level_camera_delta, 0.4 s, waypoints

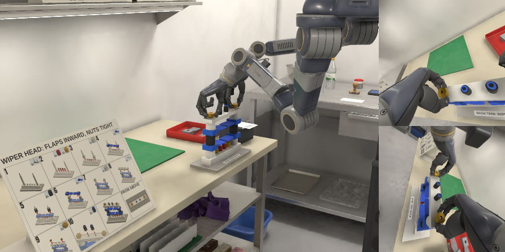R 179 421 1767, 0 100 0, -89 1 -46, 22, tips 14 28 124, 23 66 125, 6 64 125, -10 40 61, -21 40 55. L 80 421 1617, 0 100 0, 98 0 -19, 22, tips 16 -27 124, 23 -64 126, 6 -65 126, -10 -40 61, -21 -40 54. Base. Camera 1509, 0 28 96, 100 0 0

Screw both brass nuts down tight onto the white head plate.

R500500498500563500485t503513496i499494498m500493497r500501496l500501497 L500500500501563499485t500492498i500504498m500506498r500499496l500499497 B500500500
